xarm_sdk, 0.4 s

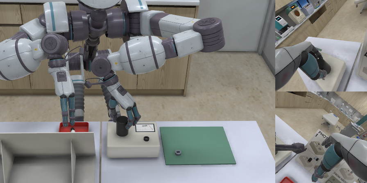R 610 -198 987, 0 0 -100, 100 0 0, 119, tips 21 -14 152, 30 130 154, 6 130 155. L 583 25 872, 1 -1 -100, -70 -72 0, 44, tips 22 -25 153, 30 -90 154, 5 -90 154. Camera 1825 -280 1935, -78 23 -58, 25 97 5
right.set_servo_cartesian([609.7, -197.6, 986.6, 180.0, 0.0, 90.0])
right.set_gripper_position(850)
right.move_thumb(21.3, -13.6, 151.9)
right.move_index(30.0, 129.6, 153.6)
right.move_middle(5.7, 130.3, 154.5)
left.set_servo_cartesian([582.8, 24.7, 871.8, -179.9, -0.7, -44.2])
left.set_gripper_position(315)
left.move_thumb(21.5, -25.3, 153.3)
left.move_index(30.2, -90.2, 154.4)
left.move_middle(5.5, -89.5, 154.2)

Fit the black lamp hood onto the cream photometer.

right.set_servo_cartesian([610.1, -197.5, 986.4, 180.0, 0.0, 90.0])
left.set_servo_cartesian([580.0, 24.7, 869.3, -179.9, -0.5, -79.0])
left.set_gripper_position(211)
left.move_thumb(24.6, -43.4, 150.2)
left.move_index(29.8, -79.1, 152.4)
left.move_middle(5.9, -82.5, 152.4)
